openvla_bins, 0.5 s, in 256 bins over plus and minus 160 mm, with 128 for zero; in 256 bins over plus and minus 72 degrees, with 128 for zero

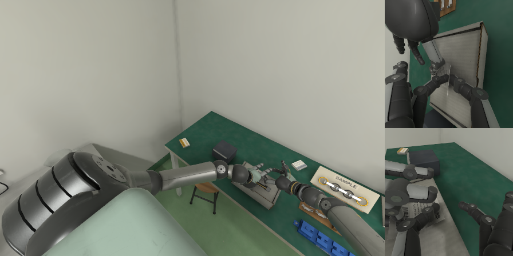R 408 243 797, -31 -14 94, 90 -37 24, 36, tips 0 -27 144, 23 103 129, 0 27 147, -23 103 129. L 333 272 752, 63 37 68, -52 86 1, 0, tips 0 7 144, 23 -85 142, 0 -6 146, -23 -86 142. Base. Camera 1655, 0 -74 -67

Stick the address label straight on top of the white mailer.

124 131 124 128 128 128 80 128 127 128 128 128 128 128 128 128 128 128 128 128 127 128 128 128 128 1 128 135 131 128 128 128 128 117 133 128 130 130 128 128 128
